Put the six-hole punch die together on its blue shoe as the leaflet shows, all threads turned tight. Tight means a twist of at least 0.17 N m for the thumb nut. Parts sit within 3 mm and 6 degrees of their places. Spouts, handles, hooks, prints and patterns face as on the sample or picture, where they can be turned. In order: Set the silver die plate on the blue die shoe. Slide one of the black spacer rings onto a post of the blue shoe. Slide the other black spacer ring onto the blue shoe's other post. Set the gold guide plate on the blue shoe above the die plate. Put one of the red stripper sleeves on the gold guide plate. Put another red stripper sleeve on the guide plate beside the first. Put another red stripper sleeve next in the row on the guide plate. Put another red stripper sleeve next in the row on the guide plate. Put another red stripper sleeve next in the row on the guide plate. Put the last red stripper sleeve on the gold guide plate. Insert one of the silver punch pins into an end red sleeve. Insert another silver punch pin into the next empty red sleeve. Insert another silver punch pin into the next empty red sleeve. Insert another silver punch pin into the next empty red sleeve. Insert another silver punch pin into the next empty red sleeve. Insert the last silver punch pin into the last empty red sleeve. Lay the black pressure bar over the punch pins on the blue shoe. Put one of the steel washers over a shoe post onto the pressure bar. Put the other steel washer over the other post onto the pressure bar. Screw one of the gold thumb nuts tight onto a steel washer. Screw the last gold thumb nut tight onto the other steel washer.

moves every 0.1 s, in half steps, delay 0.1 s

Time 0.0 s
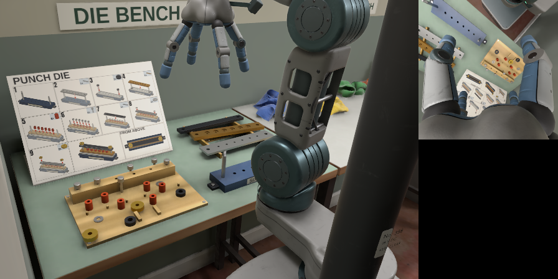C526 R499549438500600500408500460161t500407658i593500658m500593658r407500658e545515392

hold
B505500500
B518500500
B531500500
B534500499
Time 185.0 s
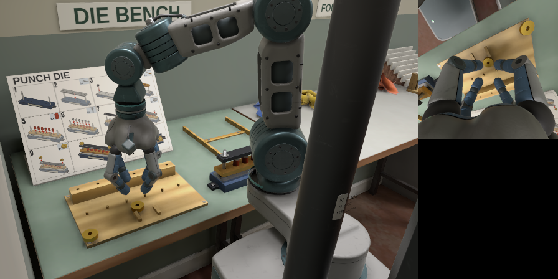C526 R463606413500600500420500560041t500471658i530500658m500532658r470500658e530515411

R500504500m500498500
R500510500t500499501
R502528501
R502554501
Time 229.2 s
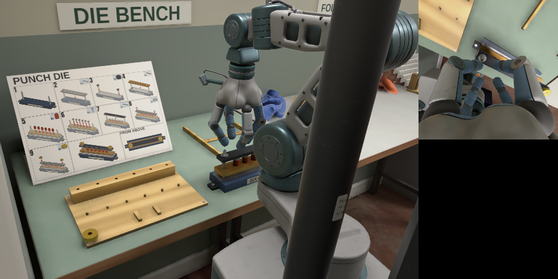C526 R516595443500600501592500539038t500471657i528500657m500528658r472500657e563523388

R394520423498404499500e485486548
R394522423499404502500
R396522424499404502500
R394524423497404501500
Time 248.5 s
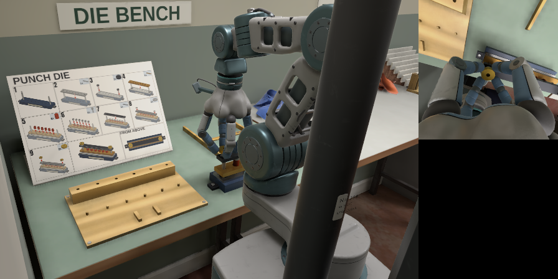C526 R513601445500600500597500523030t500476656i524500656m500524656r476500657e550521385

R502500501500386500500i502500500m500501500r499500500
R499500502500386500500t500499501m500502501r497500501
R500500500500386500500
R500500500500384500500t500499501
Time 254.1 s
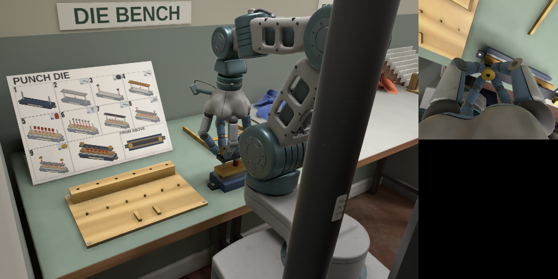C526 R513601445500600500599500513025t500478657i522500657m500522657r478500657e550521385

R500498500500570500500
R500500500500530500500
hold
hold
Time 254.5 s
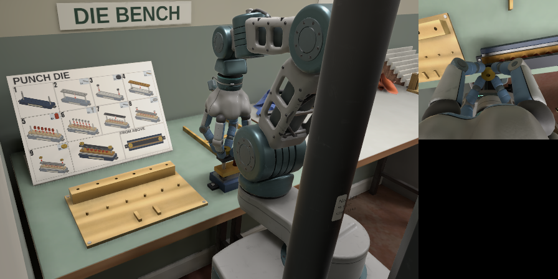C526 R513601445500600499593500462025t500478657i522500657m500522657r478500657e544521382

R502498501502494501500t500509496i485500493m500484492r516500492
R502498501502486501500t500504498i494500497m500493497r507500497
R500498500500478500500t500499500i501500500m500501500r499500500
R500500500500468500500t500497500i503500500m500503500r497500500
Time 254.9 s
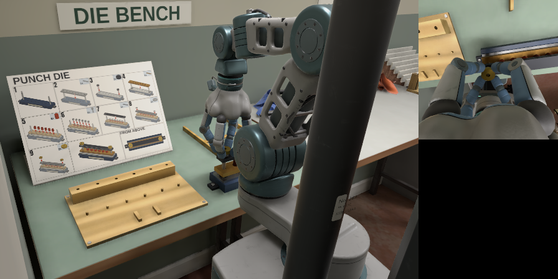C526 R513601445499600500594501466026t500477657i522500657m500522658r477500658e545521381

R500500500500450500500t500497500i503500500m500503500r497500500
R502500501500434500500e528500517
R502500501500412500500m500502500r498500500
R500500500500396500500t500499500i501500500
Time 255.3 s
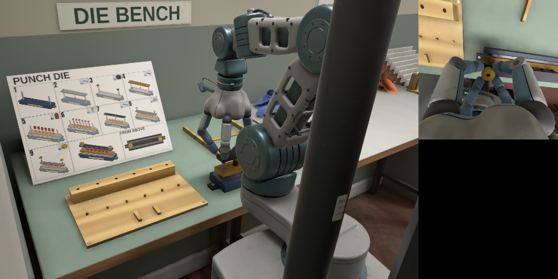C526 R513601445500600500600500500033t500474657i526500657m500526658r474500658e549521384

R500500500500388500500i501500500
R500500500500386500500i501500500
R502500501500384500500
R500500500500384500500
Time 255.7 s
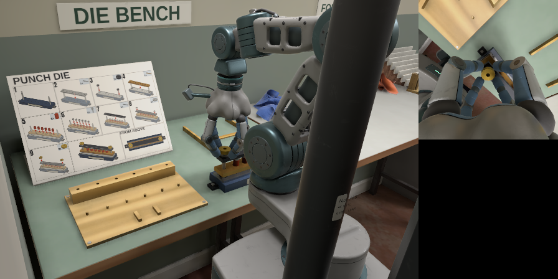C526 R513601445500600500571500571035t500473657i527500657m500527658r473500658e556521389

R499500502500386500500
R499500502500386500500
R500500500500386500500
R500500500500384500500
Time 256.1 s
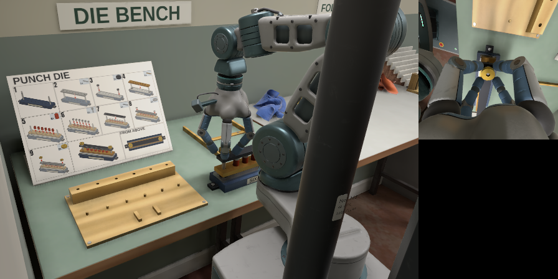C526 R513601445500600500495500600035t500473657i527500657m500527658r473500658e562520395

R500498500500384500500
R500500500500386500500
R500500500500386500500
R500500500500386500500
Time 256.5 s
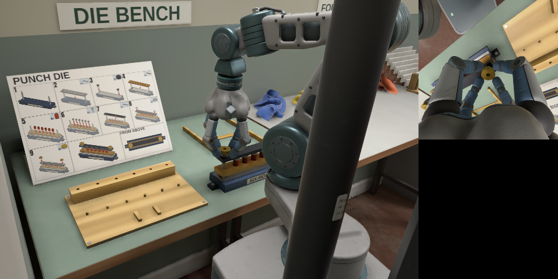C526 R513601445500600500423500563035t500473657i527500657m500527658r473500658e567519400

R500500500500384500500
R500500500500384500500
R500500500500386500500
R500500500500386500500
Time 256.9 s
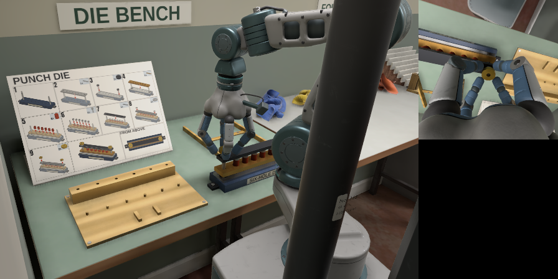C526 R513601445500600500401500485035t500473657i527500657m500527658r473500658e569518404

R500500500500384500500
R500500500500384500500
R500500500500386500500
R500498500502386501500
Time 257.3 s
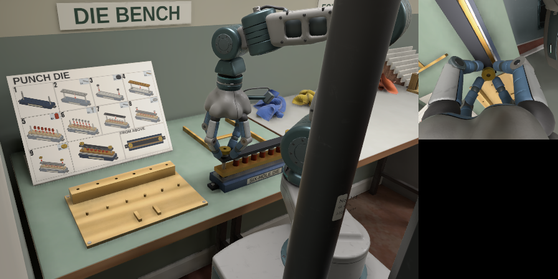C526 R513601445500600500445500417035t500473657i527500657m500527658r473500658e571517407

R502500501502388501500
R500500500500396500500
R500500500500434500500
hold
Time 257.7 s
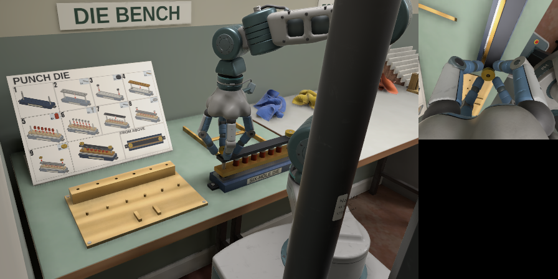C526 R513601445500600500521500402035t500473657i527500657m500527658r473500658e572516409

R500500500500496500500
R500500500
hold
R500500500500504500500t500504501i495500500m500494500r506500500
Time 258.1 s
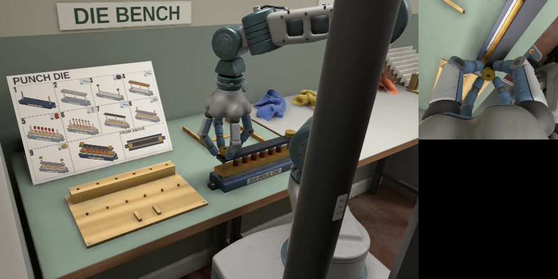C526 R513601445500600500532500405035t500473657i527500657m500527658r473500658e572516409

R500500500500510500500
R500500500500518500500t500505500i495500500m500494500r506500500
R500500500500526500500t500506499i495500500m500499499r501500499
R500500500500540500500t500504500i499500500m500500499r501500499
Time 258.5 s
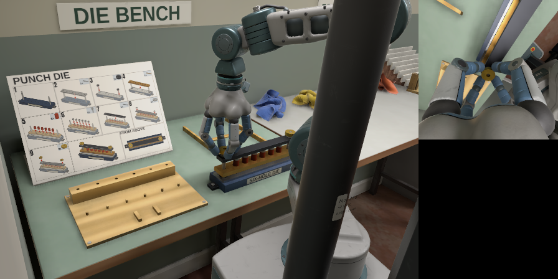C526 R513601445500600500526500403027t500477658i523500658m500523658r477500658e572516409

R500500500500556500500t500504498i493500497m500491496r509500496
R500500500500576500500t500508495i487500493m500483493r516500493
R500500500500598500500t500512493i481500490m500478490r521500490
R500500500500610500500m500480490
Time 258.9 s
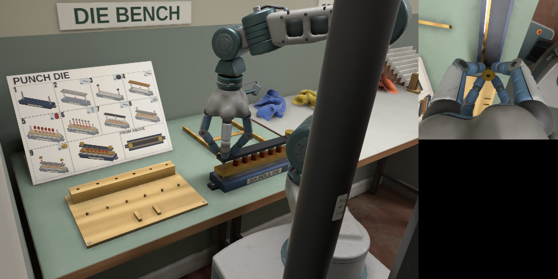C526 R513601445500600500486500401024t500479657i521500657m500522657r478500657e572516408

R500498500500614500500t500511495r519500491
R500498500500616500500
R500498500500616500500
R500498500500616500500
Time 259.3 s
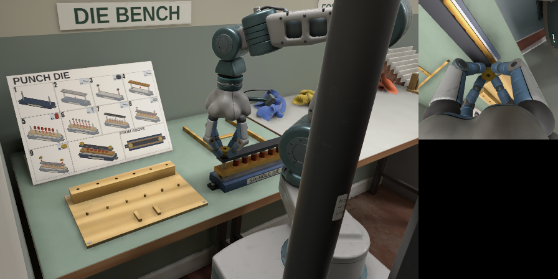C526 R513601445500600500419500442023t500480657i521500657m500521657r479500657e571517406

R500498500500616500500
R500498500500616500500e491504488
R499498502500614500500
R499498502500614500500
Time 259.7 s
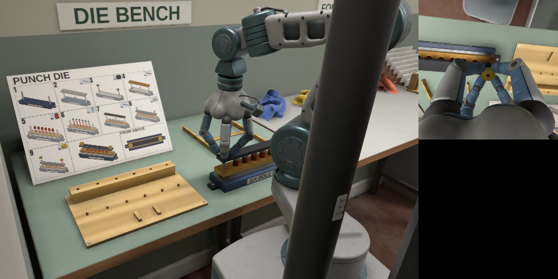C526 R513601445500600500402500522023t500480657i521500657m500521657r479500657e569518402

R499498502500616500500
R499498502499616502500
R499498502499616502500
R499498502500616500500
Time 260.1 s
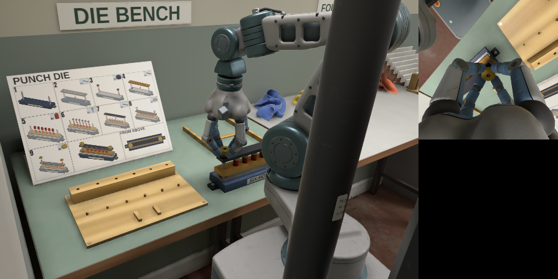C526 R513601445500600500450500587023t500479657i521500657m500521657r479500657e566519398

R499500502500614500500
R501498503500614500500
R501498503500616500500
R501500503500616500500
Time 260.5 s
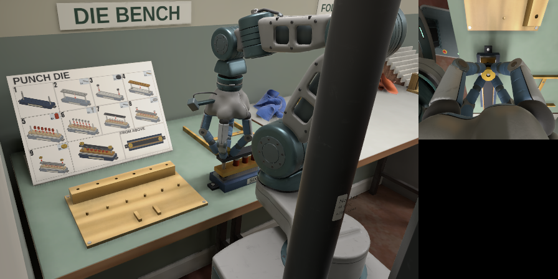C526 R513601445500600500530500595023t500479657i521500657m500521657r479500657e560521392

R501498503500616500500e471504474
R502498501500616500500
R502498501500616500500
R502498501500614500500
